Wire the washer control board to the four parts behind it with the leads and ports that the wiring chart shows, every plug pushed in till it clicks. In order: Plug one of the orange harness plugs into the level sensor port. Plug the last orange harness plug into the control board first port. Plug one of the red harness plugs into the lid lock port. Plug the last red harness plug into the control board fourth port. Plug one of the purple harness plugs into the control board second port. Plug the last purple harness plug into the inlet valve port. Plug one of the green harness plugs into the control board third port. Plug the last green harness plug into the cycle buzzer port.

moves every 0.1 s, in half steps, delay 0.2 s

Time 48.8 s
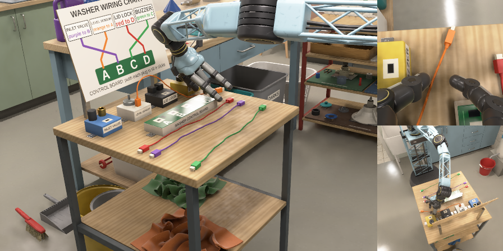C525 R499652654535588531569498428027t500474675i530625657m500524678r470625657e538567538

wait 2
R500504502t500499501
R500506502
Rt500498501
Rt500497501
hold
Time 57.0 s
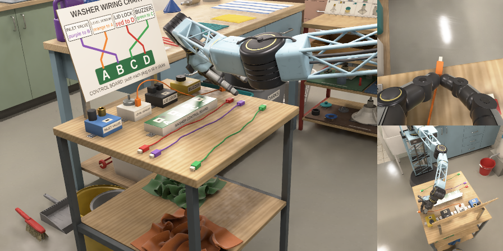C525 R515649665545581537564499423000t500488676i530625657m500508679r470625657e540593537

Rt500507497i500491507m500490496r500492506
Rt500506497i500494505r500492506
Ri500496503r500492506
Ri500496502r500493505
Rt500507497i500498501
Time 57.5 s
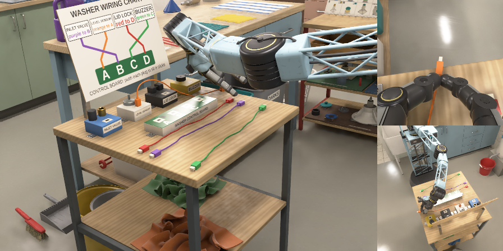C525 R515649665545581537564499423000t500490676i530614666m500508679r470614666e540593538

Ri500497502m500489495
Ri500493504r500498501
Ri500493504r500498501
Rr500497501
R502492502500500498500t500505498i500501499m500492496r500501499
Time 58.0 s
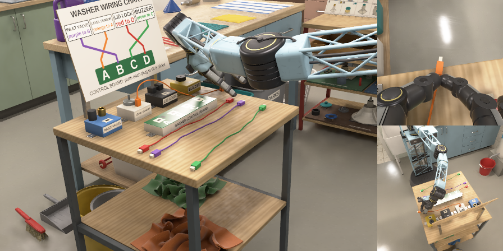C525 R515649665545581537564499423000t500490676i530606671m500508678r470606671e540593538

R505480505503502494500t500495499i500511493m500503498r500510493e505504507
R511476509505502495500t500486500i500516489m500513500r500516489e503504506
R516484514505502495500t500484500i500516489m500516500r500516489
R516492514i500512491r500512491
hold
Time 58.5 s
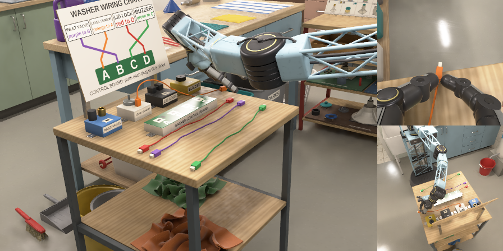C525 R517645666548579539564499423008t500483676i530616664m500514678r470616664e541593538

hold
Rt500499500
Ri500502498
R500488500498494498500
R500472500493486495500
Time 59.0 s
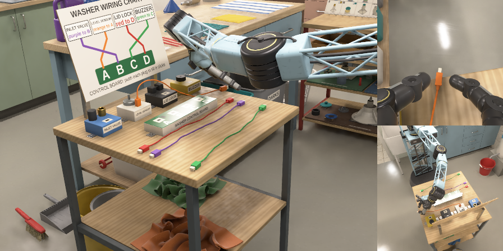C525 R519645667549578539563499423028t500473676i530623659m500524678r470625657e541593539

R500460500485472490500
R500460500478458483500
R500466498473450478500e492488483
R500468498473446478500
R502470500473446478500
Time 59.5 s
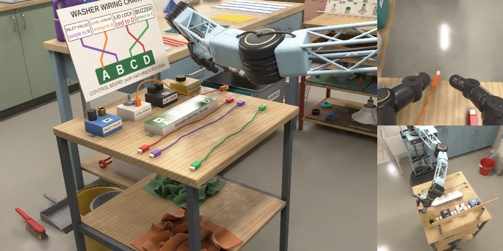C525 R518637668547578541579484441028t500473676i530623659m500525678r470625657e539589537

R500472500471446478500
R502474500471446478500e493476491
R502476502471444478500e495482491
R502474500471444478500
R500474500471444478500i500503497
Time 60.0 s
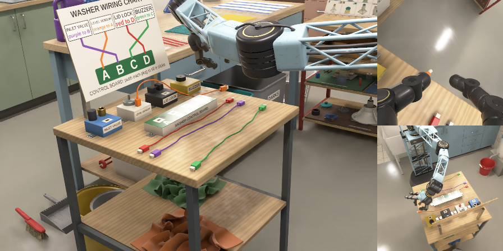C525 R519630668542580542590457491028t500473676i530623659m500525678r470625657e537584533

R502476502471446478500
R502476502471446478500e499472504
R501486504471444478500e501480506
R501500504471444478500
R501512504471444478500
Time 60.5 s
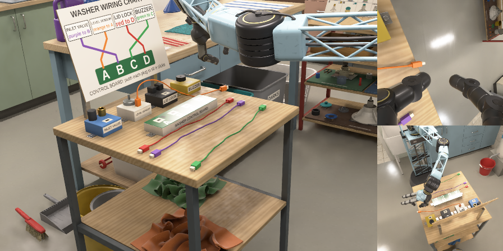C525 R519624668538583541570446546028t500473676i530622659m500525678r470625657e536577533

R501518504471444478500
R502522502469442478500e506496515
R502524502469442478500
R502526502471442478500
R500526502471444478500
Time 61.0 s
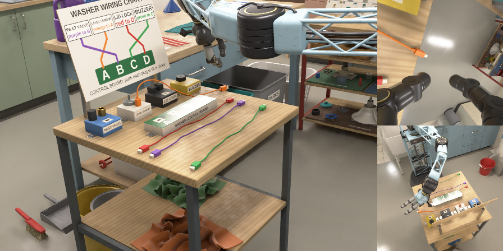C525 R519628669535586536525454585028t500473676i530622659m500525678r470625657e537573536

R500526500469444478500
R500528502469442478500e509504523
R500532502469442478500
R500536500471442478500
R502536502476454481500
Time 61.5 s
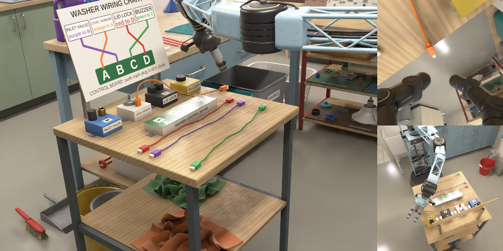C525 R519636669536588531470480593028t500473676i530622659m500525678r470625657e539572541

R500546500485472488500
R498538500493486495500
hold
hold
hold
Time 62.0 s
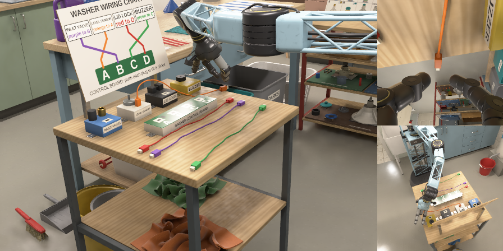C525 R519645669538588528442499582028t500473676i530622659m500525678r470625657e541576545

R502504500
R504520499502504496500
R506536499505508495500
R504544501507508495500
R502536500504506497500
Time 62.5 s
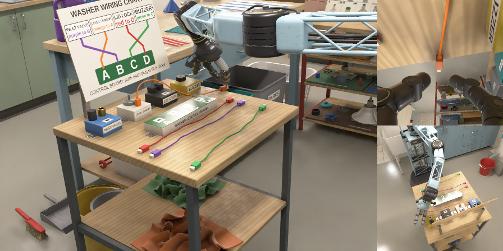C525 R519648669539587528444498583028t500473676i530622659m500525678r470625657e541577545

R500526498502502498500
R500518500
R500510500
hold
hold
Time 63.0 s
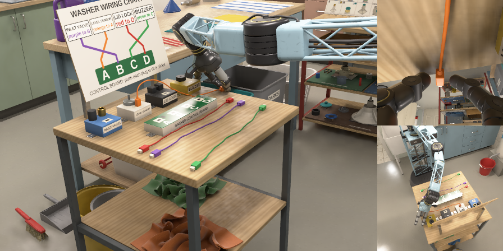C525 R520655669542586529447497585028t500473676i530622659m500525678r470625657e542582546

R498502500t500502500i500502498m500498500
Rt500505500m500495500
R498500500
Rt500505500i500503497m500495500
Rt500505500m500495500
Rt500505500m500495500
R500502500t500505500m500495500
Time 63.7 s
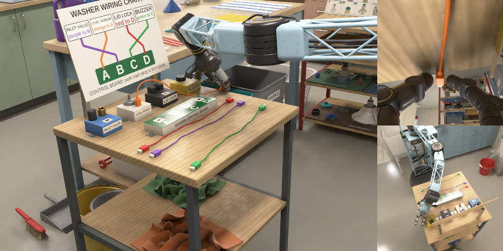C525 R520655669542586529447498584019t500477676i530621660m500520678r470625657e542582546

R500504500t500505500m500495500
R500506500t500501500m500499500
Rt500503499i500503497m500495498r500498501
Rt500506498i500499501m500491496r500495505
Rt500507497i500495504m500489495r500493506
R500500502i500492506r500492506
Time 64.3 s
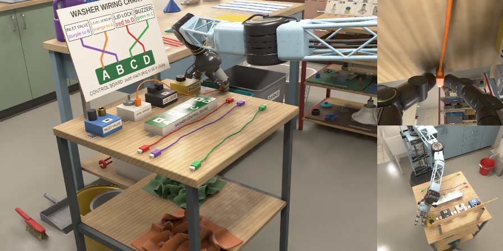C525 R520655669542586529447497584010t500482676i530621661m500515678r470624657e542582546

R498494502t500507497i500492506m500490496r500492506
R498486500i500492506r500492506
R497478496t500505499i500493505m500493498r500492505e495494493
R495472495t500503499i500498501m500496499r500492505e497496494
R493470495i500504497r500495503e497490496
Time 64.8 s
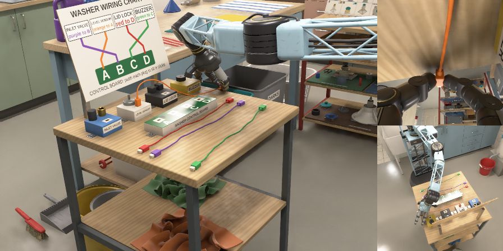C525 R520654669542586529447497584008t500483675i530612668m500514678r470613666e542582546

R497478496r500499501
R498492498i500502498r500501499
Ri500501499r500502499
hold
R500498500t500504499i500497501m500493498
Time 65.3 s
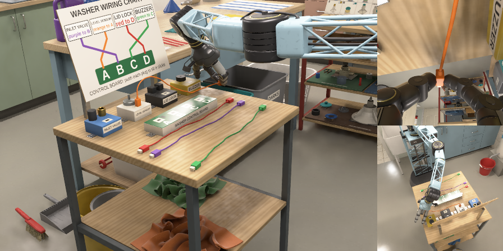C525 R518648668542586529446497584009t500482676i530612667m500515678r470607670e541580544

R497488496i500496503m500492497r500498501
R493476491501504504500i500494504r500497502
R490464483500510514500t500505498i500493504r500496502
R487454474499516524500i500496502r500495502
R487450462498522534500t500506498i500496502m500492497r500496502
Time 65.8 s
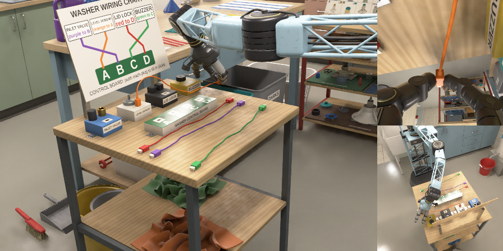C525 R518646667542586529447497585009t500482676i530608669m500514678r470607670e541578543

R486450454499526540500t500505498i500497502r500497502e477432445
R487456448496528544500i500496502r500497502e479432441
R487464448496528548500e483428443
R486470450496528550500e487426444
R487480448494528550500i500498501r500498501e493432447
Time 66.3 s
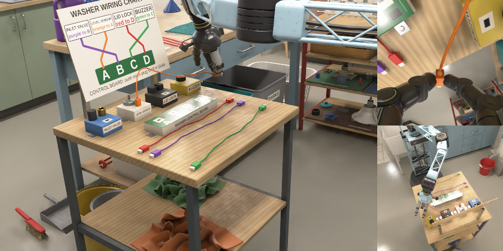C525 R514635657519596522468485593008t500483676i530601673m500514678r470601673e536563531

R484482450494530550500i500499500r500499500e497434449
R484484450494530550500i500501500
R484488450496530550500t500506498i500499500m500491496
R482492451496532548500t500505499i500499500m500492497
R480494451498534548500i500499500e503452448
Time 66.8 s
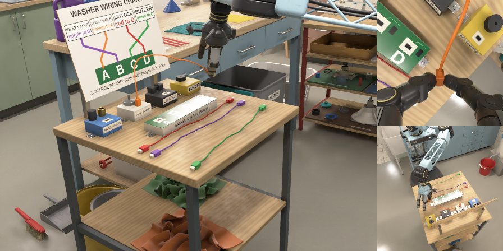C525 R509630644480596518501482598008t500483676i530599674m500514678r470599674e534545517

R478496451498534546500i500502499r500501500e502460442
R476496451501536542500t500505498e500468436
R474498450501540540500t500506497i500501500m500491496r500499500e499474427
R472500450503542537500t500505498i500499501m500491497e497486413
R470500450506546533500t500506498i500497501m500490496r500498501e496498403
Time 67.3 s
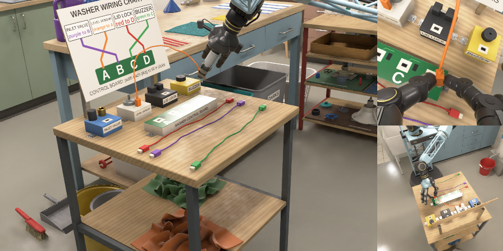C525 R503628632449582527536491593008t500483676i530599674m500514678r470600674e535532503

R466500449507548527500t500507497i500497502m500488495r500498501e498506391
R466500449507552521500t500508497i500497501m500486494r500497502e503510385
R464500451506554515500t500509497i500498501m500485494e508508388
R462500455507554511500t500510496m500483493e514498405
R463498459507552507500e515490427
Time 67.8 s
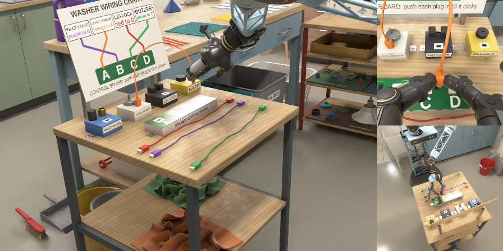C525 R495627620446565553571503570008t500483676i530597675m500514678r470597675e535531479

R464500463505548505500i500499500r500499500e516478452
R466500467506544501500m500484493e518458486
R465500471506542499500e519438525
R465496475504540501500e519428555
R465494475504538501500e515440569
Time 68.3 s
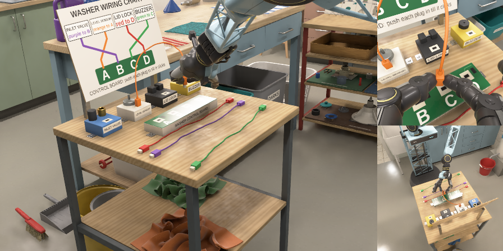C525 R488628610470560574594506533007t500483676i530594676m500514678r470594676e539526464

R465496475504538499500e506468565
R461498473502542498500e495498556
R459500471502546498500e483524550
R456502468502548496500e476548547
R454504466502548496500
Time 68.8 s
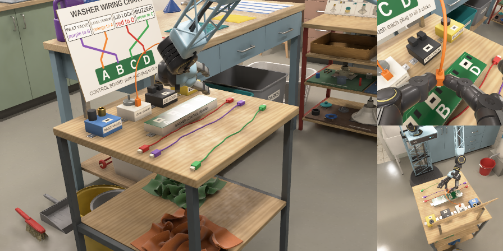C525 R480627602498557582600506499007t500483676i530594676m500514678r470594676e541516477

R454510466502546498500e467580554
R456512468504544501500e471582567
R459516473504540501500e474588575
R464522479504534501500e478594574
R470528482504530501500e481602570
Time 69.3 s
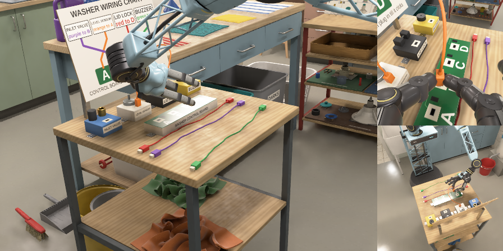C525 R470629592532555577591505458007t500483676i530594676m500514678r470594676e534531490

R477536487504526501500e488604563
R485540492504520501500e491598555
R494540499502512500500e494576544
R499530504502506500500e501544524
R501518504t500509496e501520510
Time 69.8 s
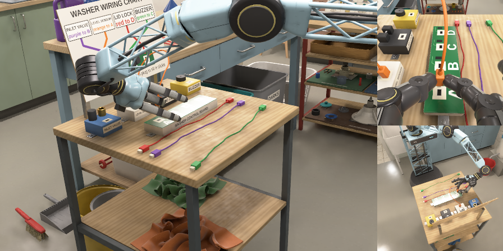C525 R464636586551554567577506437007t500483676i530594676m500514678r470594676e530555506

R500506502t500506498i500499501m500489496
Rt500504499i500501500m500493497r500501500
R500500502i500503499r500503499
Ri500504498r500504498
Ri500504498m500492497
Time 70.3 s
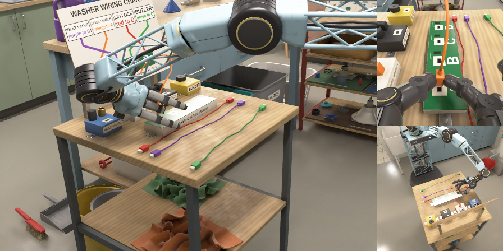C525 R463641587553553566575506435008t500483676i530594676m500514678r470595676e530562509

hold
hold
R500506500497498494500
R500514500491496489500
R500518502t500505498r500501500e503534521
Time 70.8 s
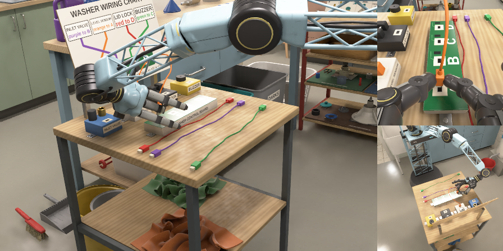C525 R463641587553553566575506435008t500482676i530599674m500514678r470599674e530562509

R500512502r500500501e502518518
R502508502e501508510
R500500500500500500500r500499500
Rr500500499
Ri500501500
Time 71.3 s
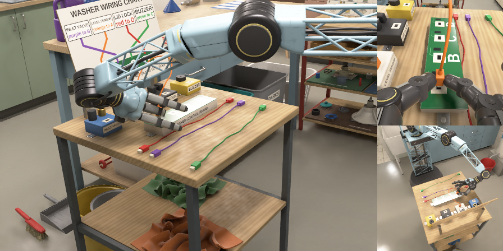C525 R463644587554553565577500436008t500483676i530599674m500514678r470599675e531567513

hold
R500498500
R500500500
R500502500
R500504500
R500506500
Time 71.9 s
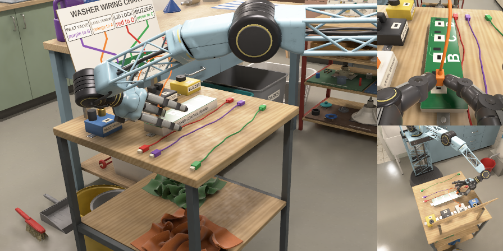C525 R463644587554553565577500436008t500483676i530600674m500514678r470599674e530568513

R500506500
R500506500
hold
hold
hold
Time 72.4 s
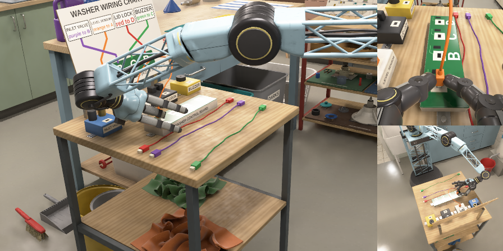C525 R463646587555553565577500436008t500483676i530600674m500514678r470599674e530569513

R500502500t500506498m500491497r500501500
Rt500509496i500499500m500486494r500500501
Ri500497501m500485494r500498502
R502502502i500497501r500496502
R502504502i500497501
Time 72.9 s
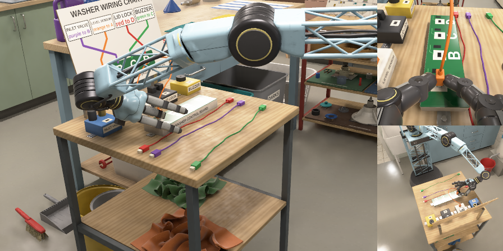C525 R463646587554553565577500436008t500483676i530599674m500514678r470600674e530570513

R500506500
R500510500t500510496i500498501m500483493r500498501
R502512502t500512495m500480491
R504514502t500514494m500477489
R502514502t500516494m500474488
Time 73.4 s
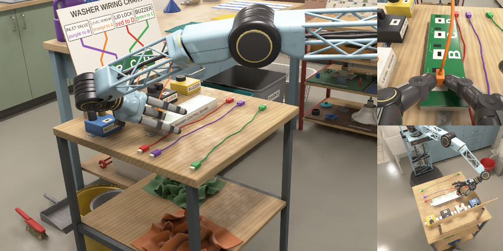C525 R463647587554553565577500436007t500483675i530595676m500514678r470596676e530571513

R502516502t500517492m500472486
R503518504t500519491m500469484
R503518504
Rt500519492
R504508502
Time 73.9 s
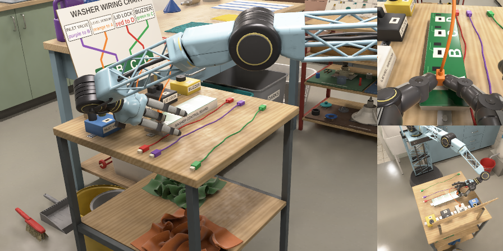C525 R463648587554553565577500436006t500484675i530595676m500514677r470595676e531572513

R502504502
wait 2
Rt500514494m500476489
Rt500505498m500491497
Rt500499500m500500501
Rm500501500
Rt500499500
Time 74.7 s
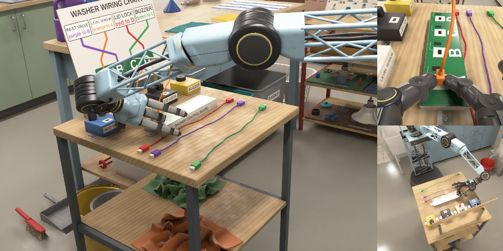C525 R463648587554553565577500436008t500484675i530595676m500514678r470595676e531573514

Rt500499500m500500499
R502502500t500497500m500502499
Rt500492500i500510495m500507499r500510495
Rt500489501i500519489m500509500r500517491
Rt500488501i500520488m500507501r500519489
Rt500490501i500518488m500503501r500516489
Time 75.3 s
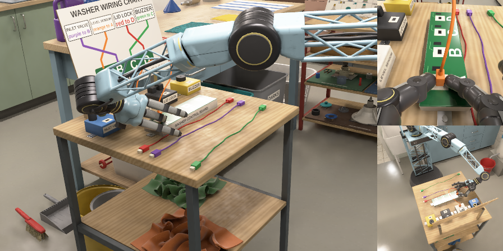C525 R463649587554553565577500436014t500481675i530597675m500518677r470597676e531572514

Rt500492501i500513491r500511491
R500500500i500508494r500510492
R497494494t500502500i500504496
R492486487t500505500
R491476477i500501499r500501499
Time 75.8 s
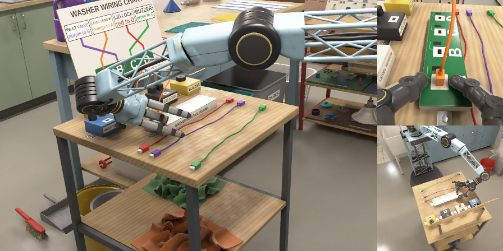C525 R463649587555553565577500436033t500468676i530623659m500525678r470620661e531572514

R494470471i500503497
R507460465i500503497
R519454460i500505496r500502498
R537454460498500502500
R551464466496502501500i500505496e516382468
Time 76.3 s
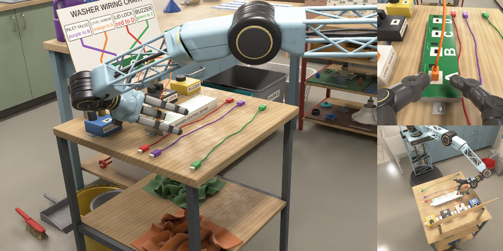C525 R462643581554553565577500436028t500473676i530621661m500525678r470623659e530566510

R562472472496502501500
R571478483494502503500
R585484501491502505500
R598486523491504507500
R602492552489504507500
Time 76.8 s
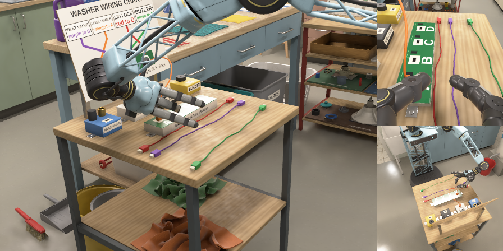C525 R476635573553555564577500436028t500473676i530625657m500525678r470623659e534536503

R601494580487504508500e546418550
R598496603487506510500e546432562
R593496611487506510500e547444571
R580498615487504510500e546458581
R567500624487502510500e545472587
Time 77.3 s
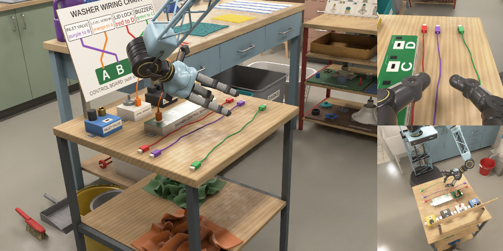C525 R501633588550564558575500434028t500473676i530625657m500525678r470623659e545512512

R558502630487502510500e541488588
R550506631489502509500
R544520625491502507500
R540536614493502507500
R528550582495500505500
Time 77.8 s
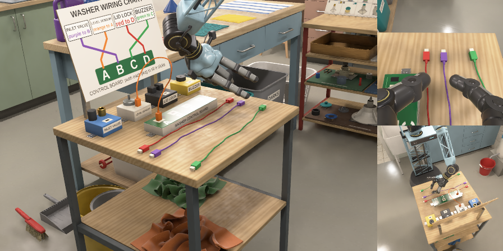C525 R517634620546574548573498432028t500473676i530625657m500525678r470623659e556507533

R514554546498500504500
R504538515
hold
hold
R500500498
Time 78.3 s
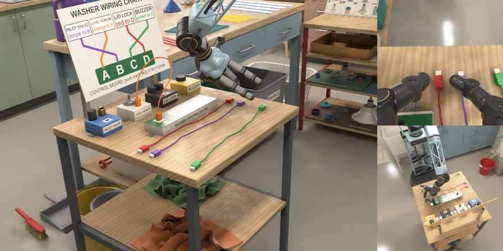C525 R523645638544578544573498431028t500473676i530625657m500525678r470623659e558515548

hold
hold
R502520498500502500500e488514496
R502540498500504500500
R500550498500504500500
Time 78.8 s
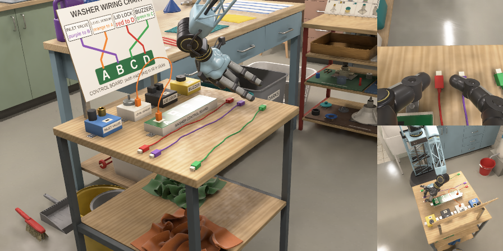C525 R523645638544578545573498431028t500473676i530625657m500525678r470623659e558515548

R500542500
R502530500500502500500
R500520500
hold
hold
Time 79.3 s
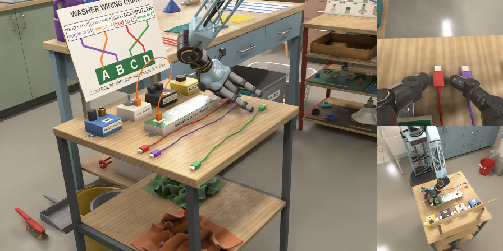C525 R524655637545578544571498429028t500473676i530625657m500525678r470623659e555523549

R502504500500498500500t500501500m500498500r500502498
R502502500t500505500m500495500
Rm500495500
Rm500495500
R502504498t500505500m500495500
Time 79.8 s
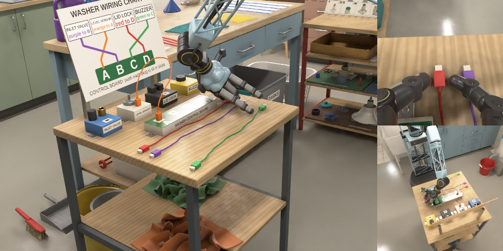C525 R524655638545578544571499430025t500474676i530625657m500523678r470622659e554523549

R502506498t500505500m500495500
Rt500505500m500495500
R502508498t500501500m500499500
Rt500503499i500498501m500495498r500502498
Rt500506498i500495505m500491496r500498501
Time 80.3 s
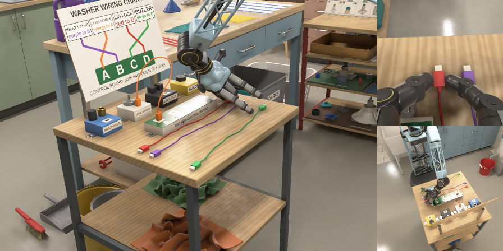C525 R523655638545577545571500430015t500478676i530625657m500517679r470622659e554523549

R502502498t500507497i500493506m500489495r500494505
R502496498t500508497i500492506m500490496r500491507
R502488498i500492506m500491497r500492506
R500480500i500492506r500493505
R498472498i500492505r500497502
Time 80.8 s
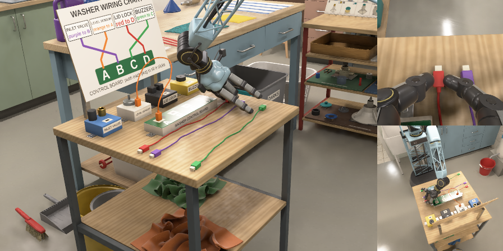C525 R524655637545578544571498430013t500479676i530616664m500515677r470615666e555523549

R497468496t500505498i500492505m500494498
R497478496t500504499i500493504m500496499r500505497
R498492498r500507495
Ri500501500r500508494
Ri500503498
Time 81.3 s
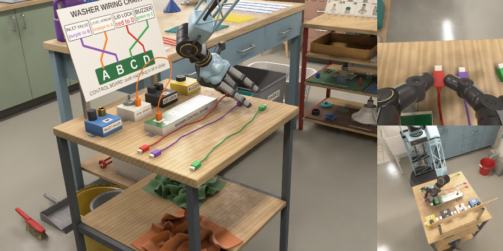C525 R523649637545578544571499430013t500479676i530605671m500516678r470608670e556518548

R500496500500498498500m500494498r500501499
R496484498501488496500t500505498i500499500m500493497r500496502
R492472497501476490500i500497502r500494504
R490464497500462482500t500506498i500495503m500492497r500493504e494474465
R486468498501452476500t500507498i500493504m500490497r500492505
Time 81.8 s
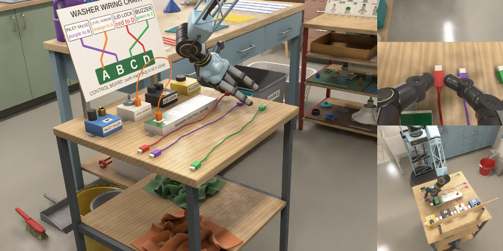C525 R523647637544577547575497434013t500479676i530607670m500516678r470611668e556517547

R486474498502448472500t500508497i500493503m500489496r500492505
R486476500502446472500t500509497i500494503m500487495r500492504
R487480504500446470500t500510496i500496502m500486494
R485484506500448468500t500511496i500497502m500484493
R485486508500448468500r500496501e492490469
